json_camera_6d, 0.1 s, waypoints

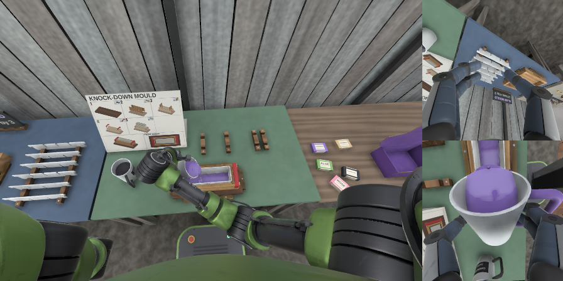R -123 126 744, 26 48 84, 7 86 -51, 77, tips 0 -47 145, 12 47 147, -12 47 147. L -671 266 476, -20 20 96, -85 45 -27, 39, tips 0 29 145, 12 -28 147, -12 -27 147. Base. Camera 1704, 0 -52 -86
{"right": {"position": [-0.123, 0.126, 0.744], "rotation": [0.963, -0.195, -0.187, 0.074, 0.855, -0.513], "gripper": 0.077, "thumb": [0.000, -0.047, 0.145], "index": [0.012, 0.047, 0.147], "middle": [-0.012, 0.047, 0.147]}, "left": {"position": [-0.671, 0.266, 0.476], "rotation": [0.490, 0.868, -0.081, -0.849, 0.454, -0.270], "gripper": 0.039, "thumb": [0.000, 0.029, 0.145], "index": [0.012, -0.028, 0.147], "middle": [-0.012, -0.027, 0.147]}, "base": [0.000, 0.000, 0.000]}

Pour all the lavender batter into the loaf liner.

{"right": {"position": [-0.121, 0.129, 0.749], "rotation": [0.991, -0.120, -0.054, 0.075, 0.853, -0.517], "gripper": 0.062, "thumb": [0.000, -0.026, 0.143], "index": [0.012, 0.029, 0.146], "middle": [-0.012, 0.030, 0.146]}, "left": {"position": [-0.671, 0.266, 0.476], "rotation": [0.490, 0.868, -0.081, -0.849, 0.454, -0.270], "gripper": 0.040, "thumb": [0.000, 0.029, 0.145], "index": [0.012, -0.028, 0.146], "middle": [-0.012, -0.028, 0.147]}, "base": [0.000, 0.000, 0.000]}
